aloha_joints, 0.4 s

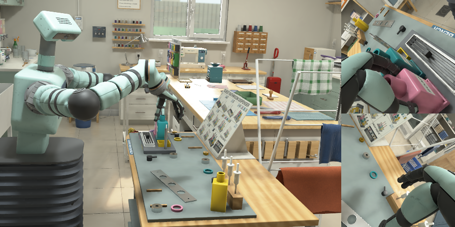R joints 71 83 -42 114 109 -85 55, 499 -261 275, 0 0 -100, 94 34 0, 81, tips 12 -10 103, 19 89 104, 5 86 105. L joints 64 60 -45 68 142 -102 -41, 551 292 126, 0 3 -100, 0 100 3, 45, tips 12 -8 104, 20 -65 105, 5 -65 105. Torso joints 251. Base. Camera 268 -1630 631, 17 96 -24, 99 -16 5
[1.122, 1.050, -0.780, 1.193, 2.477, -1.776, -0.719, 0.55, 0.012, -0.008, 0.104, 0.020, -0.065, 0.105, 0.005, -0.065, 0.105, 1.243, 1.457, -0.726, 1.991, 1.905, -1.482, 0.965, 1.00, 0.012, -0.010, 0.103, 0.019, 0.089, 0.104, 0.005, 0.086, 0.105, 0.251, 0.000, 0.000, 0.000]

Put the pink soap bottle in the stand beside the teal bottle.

[1.122, 1.050, -0.780, 1.194, 2.477, -1.776, -0.719, 0.53, 0.012, -0.007, 0.104, 0.020, -0.065, 0.105, 0.005, -0.065, 0.105, 1.243, 1.458, -0.726, 1.991, 1.905, -1.482, 0.965, 1.00, 0.012, -0.011, 0.103, 0.019, 0.089, 0.104, 0.005, 0.089, 0.105, 0.251, 0.000, 0.000, 0.000]
